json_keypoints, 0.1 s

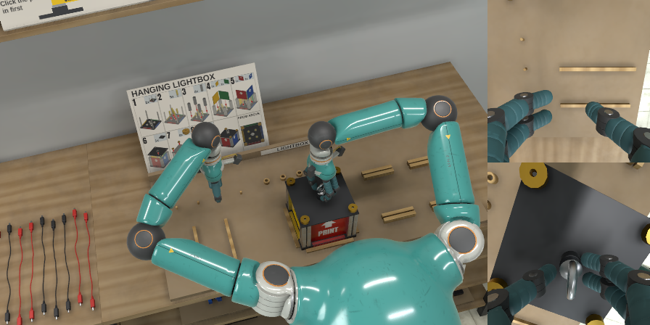R 399 16 173, 0 0 -100, -88 -47 1, 26, tips 0 -22 146, 12 21 147, -12 22 146. L 457 304 205, 0 0 -100, -100 5 0, 34, tips 0 26 146, 12 -25 147, -12 -25 146. Base. Camera -558 350 1549, 63 -8 -77, -22 -97 -8
{"right": {"points": [399.6, 16.1, 293.3, 419.2, 26.5, 173.1, 378.8, 4.8, 173.4], "thumb": [0.0, -21.5, 145.7], "index": [11.5, 21.0, 147.0], "middle": [-11.5, 21.8, 146.4]}, "left": {"points": [456.2, 304.4, 324.7, 429.3, 305.2, 204.6, 483.8, 302.7, 204.8], "thumb": [0.0, 26.5, 145.7], "index": [11.5, -25.0, 146.5], "middle": [-11.5, -25.2, 146.2]}, "base": [0.0, 0.0, 0.000]}

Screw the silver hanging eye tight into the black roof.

{"right": {"points": [399.5, 15.8, 291.7, 417.9, 29.4, 171.6, 380.1, 1.1, 171.8], "thumb": [0.0, -22.2, 145.6], "index": [11.5, 22.0, 147.0], "middle": [-11.5, 21.6, 146.3]}, "left": {"points": [456.4, 304.1, 324.5, 429.5, 304.9, 204.5, 483.8, 302.4, 204.6], "thumb": [0.0, 26.4, 145.8], "index": [11.5, -25.1, 146.5], "middle": [-11.5, -25.0, 146.2]}, "base": [0.0, -0.1, 0.000]}
